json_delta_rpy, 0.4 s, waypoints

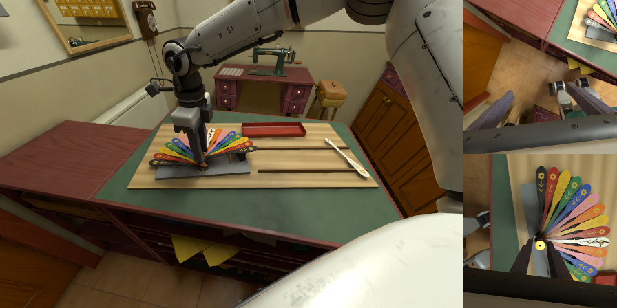R 506 -92 92, 0 0 -100, 81 -59 0, 34. L 382 308 291, 0 0 -100, 0 -100 0, 128. Base. Head -24 44. Camera 145 -33 430, 66 -29 -69, -41 -91 0

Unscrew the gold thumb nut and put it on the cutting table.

{"right": {"position": {"x": -0.1, "y": 0.0, "z": -0.1}, "rotation": {"roll": -0.2, "pitch": -0.5, "yaw": 0.0}, "grip": 0.09}, "left": {"position": {"x": -0.1, "y": 0.0, "z": 0.0}}, "base": {"forward": 0.0, "left": 0.1, "turn_left": 0.0}, "head": {"pan": 0.1, "tilt": -0.1}}
